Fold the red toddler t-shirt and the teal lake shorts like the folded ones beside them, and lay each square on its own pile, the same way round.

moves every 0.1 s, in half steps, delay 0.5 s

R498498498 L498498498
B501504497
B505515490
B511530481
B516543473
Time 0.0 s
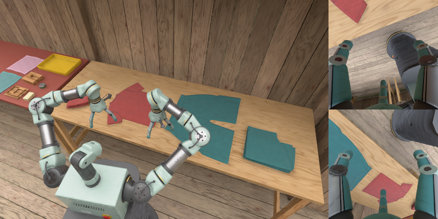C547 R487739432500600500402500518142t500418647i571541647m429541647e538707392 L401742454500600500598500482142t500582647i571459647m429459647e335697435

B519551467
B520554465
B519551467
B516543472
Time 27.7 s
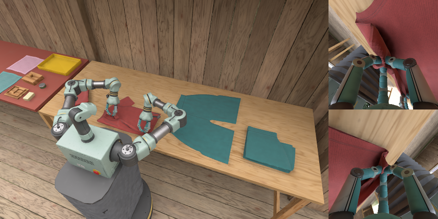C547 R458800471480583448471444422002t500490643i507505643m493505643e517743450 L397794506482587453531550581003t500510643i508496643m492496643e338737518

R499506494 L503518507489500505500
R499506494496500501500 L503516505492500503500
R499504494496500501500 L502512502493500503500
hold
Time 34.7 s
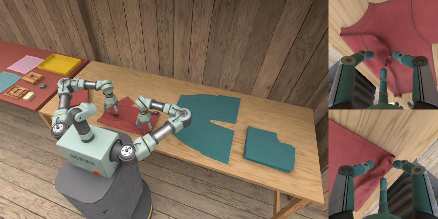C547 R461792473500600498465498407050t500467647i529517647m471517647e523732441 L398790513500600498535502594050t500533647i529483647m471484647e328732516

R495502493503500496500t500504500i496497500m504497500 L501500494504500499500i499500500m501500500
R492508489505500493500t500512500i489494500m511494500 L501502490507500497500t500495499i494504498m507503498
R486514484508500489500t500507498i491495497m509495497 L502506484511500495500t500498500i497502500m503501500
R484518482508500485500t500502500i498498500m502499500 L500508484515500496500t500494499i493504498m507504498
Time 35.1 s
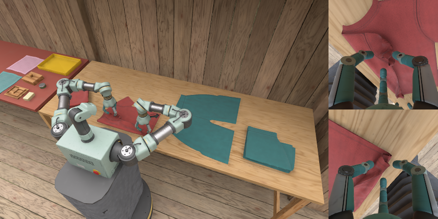C547 R461792471501600500464500407050t500467647i529517647m471517647e524732441 L397791510500600500535500594050t500533647i529483647m471484647e327732516

R484520482509500483500t500502500i497498499m503498499 L500512484517500494500t500501501i501499501m499500501
R486518484509500483500t500513496i485491494m515491494 L500512486517500494500t500501500
R490518488508500485500t500502501i498499501m502499501 L501514490515500494500
R491516491508498487500t500503499i496498499m504497499 L503514492513502496500t500501500m498499500
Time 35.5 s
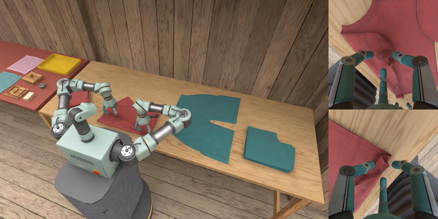C547 R460793470503600501464502407042t500471647i525515647m475515647e523732442 L397791510501600502535498594048t500532647i528484647m472484647e327732516

R495518495505498491500t500510496i488493494m512493494 L503516494511502495500
R497518495505500493500t500499501i503502502m497502502 L503516496509500495500
R497518495505500493500 L502516498508500497500
R496516497505500493500 L500518498508500497500
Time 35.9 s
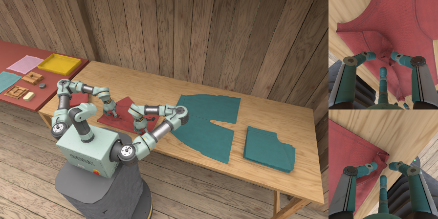C547 R458797467512599507465511407026t500478646i518510645m482510645e518732448 L397794507504599512535487593042t500530647i525485646m475486646e327733516

R496514497503500492500 L500518498
R498510498503500494500i502501500m498501500 L500514498505500497500
L500506500504500499500
L500502498
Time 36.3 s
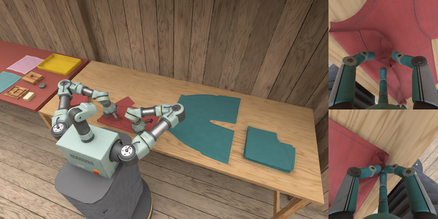C547 R457800467519598511467517407005t500487643i508505642m492505642e514733452 L398797507507598519535480591045t500531647i526485647m474485647e327735516

R498500498
hold
hold
hold
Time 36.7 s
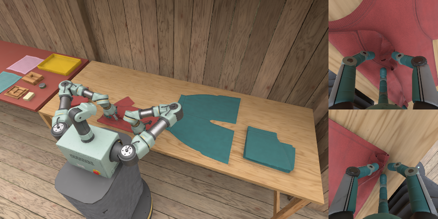C547 R457803467523596513467521408025t500479646i518510647m482510647e511734455 L398800507509597523535475591045t500531647i526485647m473485647e328738517

hold
R502496498t500502499i497499499m503498499 Lt500498499i497502499m502501499
R502496500498502500500t500506498i492496497m507495497 L500498500t500492498i490506497m510505497
R502496502498502502500t500503499i497498499m503498499 Lt500495500i496502500m504502500
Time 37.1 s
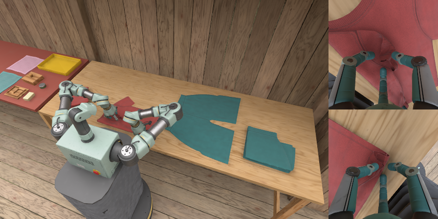C547 R457804466524596514467521408025t500479647i518510646m482511646e511734456 L399801507509597524535474590045t500531647i526485647m473485647e328738517

R502496502t500508497i490494495m510494495 L500498500i497502501
R502496502499500504500t500500501i500499500m500500501 L500498500t500498501i500500501m501501501
R504496501t500509496i489493494m512494494 L500498500t500496499i494504498m506504498
R504496501497500504500t500517491i480488486m520489486 L500498500t500498500i497502500m502501500
R502496500t500523486i474485480m526485479 Lt500496501i497502501m503502501
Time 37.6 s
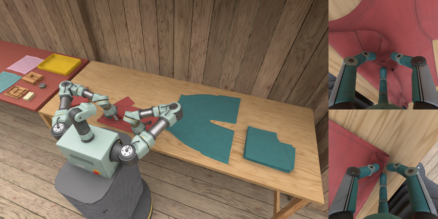C547 R457804467524596513467521408017t500482645i514509645m486508645e511734456 L399801507509597524535474590035t500526645i521488645m478487645e328738517

R502496502m522487482 L500498500t500497501i498501501
R502496502500500502500 L502500500t500496500i496502500m503502501
R502496502499500504500t500519488i477487482m521485482 Lt500495500i496502500m504502500
R502496502i477487481m522485481 Lt500493497i492505496m508505496
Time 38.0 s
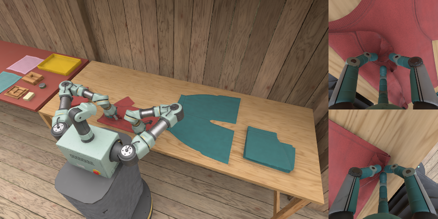C547 R457803467522597512466519408003t500488643i508504642m493504642e513734454 L399801508509597524535474590028t500523646i519489646m481489645e328738517

R502496502497500504500 L500498500t500483491i479512487m521512487
Lt500475485i470518476m531518477
Lt500478486i474515478m527515478
R500498500 Lm525512480
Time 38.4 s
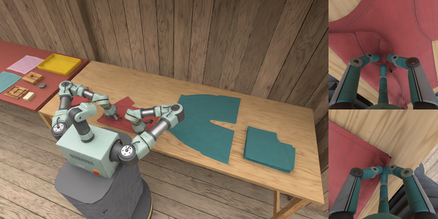C547 R458803468521597511466518408000t500490643i506503641m495505641e514734453 L399801508509597524535474590022t500519647i515491647m483490647e328738517

Li474514479
R500498498
hold
hold
